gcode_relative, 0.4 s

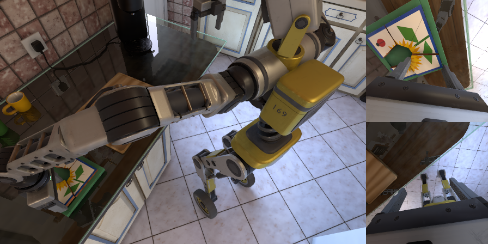R 340 31 1128, 0 0 -100, 0 -100 0, 110. L 145 715 944, 0 0 -100, -99 16 0, 79. Base. Camera -189 540 1551, 45 -36 -82, -59 -81 3

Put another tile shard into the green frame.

T2 G91 G1 X-2.5 Y1.2 Z-8.3 A0.0 B0.0 C0.0 S71.0
